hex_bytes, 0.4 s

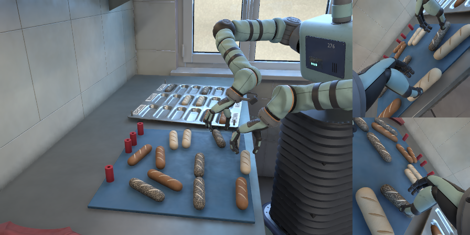R 146 455 986, 0 100 0, -100 0 -9, 40, tips 13 13 105, 18 65 105, 3 66 105. L 209 453 819, -1 100 0, 98 1 -19, 40, tips 13 -13 105, 17 -66 106, 3 -66 105. Base. Camera 1270, 0 39 92, 100 1 0

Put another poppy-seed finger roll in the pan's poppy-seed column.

82E7F49718008008007F48008008008008008008008008007F88219797FE8058317FC800800800800800800800800800800800800
